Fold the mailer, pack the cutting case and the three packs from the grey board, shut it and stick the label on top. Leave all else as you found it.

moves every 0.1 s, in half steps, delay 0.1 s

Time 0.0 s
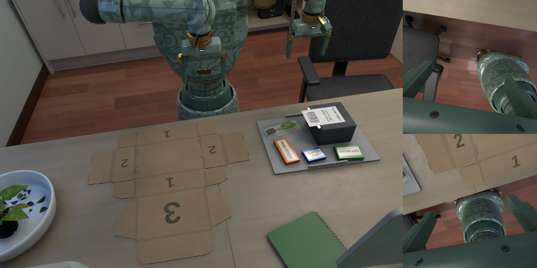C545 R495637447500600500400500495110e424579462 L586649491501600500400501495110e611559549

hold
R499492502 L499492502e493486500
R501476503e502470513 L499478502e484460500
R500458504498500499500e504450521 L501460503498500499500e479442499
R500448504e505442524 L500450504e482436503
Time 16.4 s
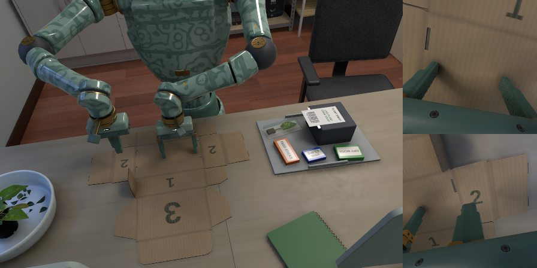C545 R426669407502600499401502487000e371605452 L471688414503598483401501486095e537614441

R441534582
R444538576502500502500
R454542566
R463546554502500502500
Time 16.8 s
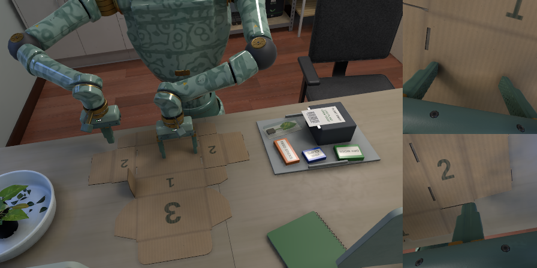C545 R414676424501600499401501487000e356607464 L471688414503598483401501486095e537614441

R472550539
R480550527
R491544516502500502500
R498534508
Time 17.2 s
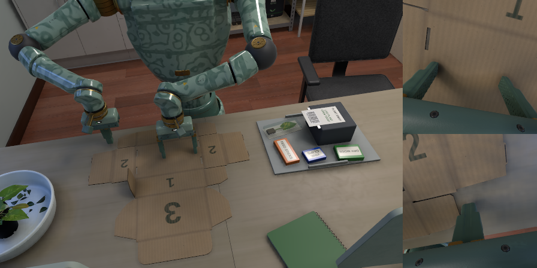C545 R408686432500600500401500487000e351611471 L471688414503598483401501486095e537613441

R518518504
R532504502500500498500
R532494502502500492500
R518480500502500488500
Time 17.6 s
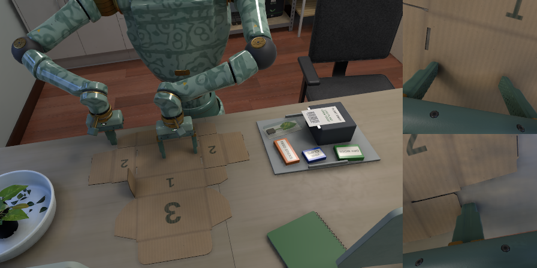C545 R412689433500600500401500487000e352613470 L471688414503598483401501486095e537614441

R516468499502500482500
R522466500502500480500
R531464500
R542464502
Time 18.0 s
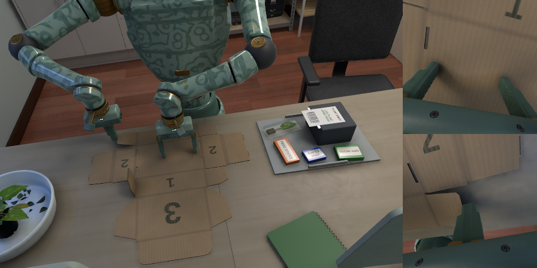C545 R414683434510599502401510487000e350611472 L471688414503598483401501487094e537613441

R562466504500500500500
R496504497 L501502496500500500500
hold
hold
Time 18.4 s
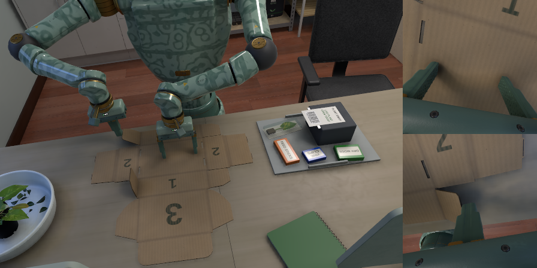C545 R416680434509600502401509487000e352610469 L471688413503599483401501487094e536613441

hold
hold
R491510496500502500500 L502512502500502500500
R483522493500504500500 L502522502500506502500
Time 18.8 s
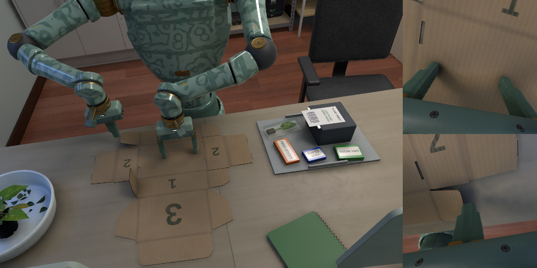C545 R416680434510599502401510487000e350610471 L471688413503598483401501487094e537613441

R489532494 L502524502
R500534498 L502524500
R512520500500500498500
R520500500501500496500
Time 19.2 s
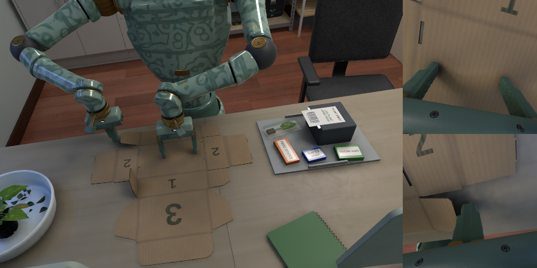C545 R414686433510599502401510489000e351612472 L471688414503598482401501488094e537614441

R520484500
R518476500
R524470501
R535468501
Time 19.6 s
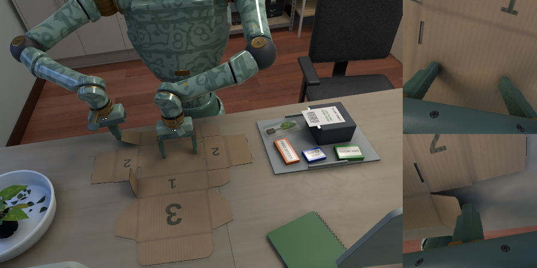C545 R418682434511599502401511489000e352612470 L471688414503598483401501488094e537614441

R554470505500500502500
R570476506499500506500
R572488506498500510500
R566504505500500510500
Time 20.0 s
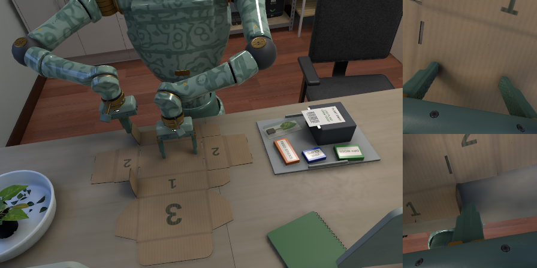C545 R430676435508600501401508489000e357610463 L471688414503598483401501488094e537614441

R558522504
R550536504
R536546503
R524546501
